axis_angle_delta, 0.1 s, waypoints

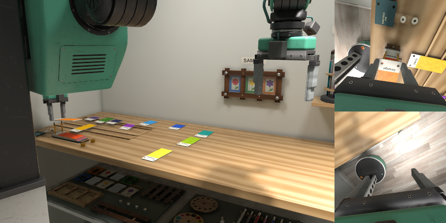R 363 -449 321, 0 0 -100, 0 -100 0, 110. L 232 616 98, -5 -12 -99, 95 31 -8, 57. Base. Camera -257 -757 424, 64 73 -22, 75 -66 -1

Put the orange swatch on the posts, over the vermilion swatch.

right position: 0.0 0.0 0.0; rotation: 0.42 -0.91 0.02 0.1
left position: -0.1 0.2 -0.6; rotation: -0.40 -0.61 0.68 0.5; gripper: 4.8
base: 0.0 0.0 0.0
